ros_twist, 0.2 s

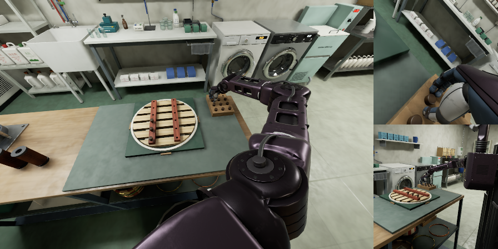R 484 -551 60, 0 0 -100, 93 -36 0, 25, tips 13 20 104, 20 58 105, 5 58 105, -8 34 56, -18 32 50. Base. Head -38 52. Camera 110 -51 570, 49 -38 -78, -62 -78 0

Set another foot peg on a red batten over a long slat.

twist: {linear: {x: 0.001, y: 0.000, z: -0.006}, angular: {x: 0.00, y: 0.00, z: 0.00}}
gripper: {position: 0.016}
thumb: {thumb_x: 0.002, thumb_y: 0.028, thumb_z: 0.000}
index: {index_x: 0.000, index_y: -0.022, index_z: 0.001}
middle: {middle_x: 0.000, middle_y: -0.021, middle_z: 0.000}
ring: {ring_x: 0.000, ring_y: 0.000, ring_z: 0.000}
little: {little_x: 0.000, little_y: 0.000, little_z: 0.000}
cmd_vel: {linear: {x: 0.000, y: 0.000}, angular: {z: 0.00}}
head: {pan: 0.00, tilt: 0.00}
